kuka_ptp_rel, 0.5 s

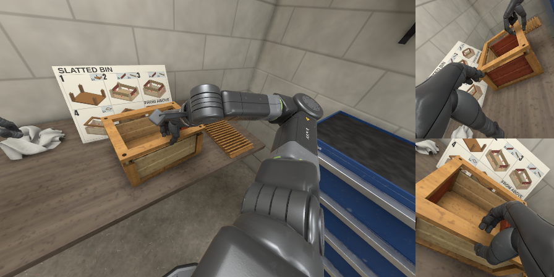R joints -25 96 52 142 66 -80 77, 406 -309 153, 15 6 -99, 95 -28 12, 24, tips 16 29 124, 23 68 125, 7 68 125, -10 43 56, -22 42 51. L joints 88 21 -45 69 105 -82 -43, 578 21 213, 1 -35 -94, -2 94 -35, 96, tips 15 12 123, 21 -106 124, 4 -106 125, -13 -107 122, -28 -104 102. Torso joints 184. Base. Head -54 36. Camera 126 -73 474, 37 -66 -65, -80 -58 13

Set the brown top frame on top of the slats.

R: PTP_REL {A1 -0.25, A2 -0.26, A3 -0.33, A4 0.02, A5 -0.56, A6 0.26, A7 -0.07}
R: GRIP(9.8)
